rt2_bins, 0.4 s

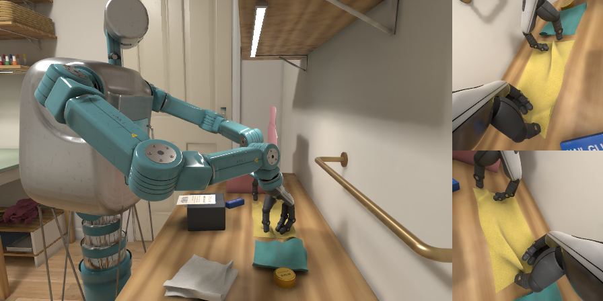R 571 -132 22, -21 -12 -97, 84 48 -24, 30, tips 15 24 124, 21 68 125, 4 70 125. L 551 75 22, -21 13 -97, -84 48 25, 30, tips 15 -24 124, 21 -68 125, 4 -70 125. Base. Camera 481 -845 378, -6 98 -19, 100 6 0

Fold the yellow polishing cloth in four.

0 124 126 129 128 128 128 169 128 128 128 128 128 128 128 128 128 124 130 129 128 128 128 169 128 128 128 128 129 128 128 128 129 128 128 128
